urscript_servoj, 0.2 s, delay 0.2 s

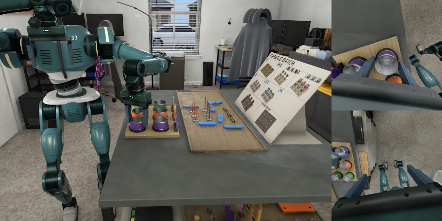R joints 120 13 -91 85 -61 97 -106, 416 1 275, 0 0 -100, 0 -100 0, 110. L joints 71 48 -67 91 -103 99 -6, 504 273 48, 0 1 -100, -72 -69 -1, 65. Torso joints 367. Base. Camera 1312 128 430, -88 28 -38, 31 95 0
servoj([2.0919, 0.2240, -1.5966, 1.4831, -1.0699, 1.7006, -1.8553]) # right
rq_move(0) # right
servoj([1.2334, 0.8317, -1.1685, 1.5871, -1.8061, 1.7255, -0.1110]) # left
rq_move(105) # left
set_torso([0.367])
set_base([0.000, 0.000, 0.0000])

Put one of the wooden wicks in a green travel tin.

servoj([1.2709, 0.8391, -1.1509, 1.5974, -1.7793, 1.7723, -0.1079]) # left
set_base([0.000, 0.000, 0.0001])
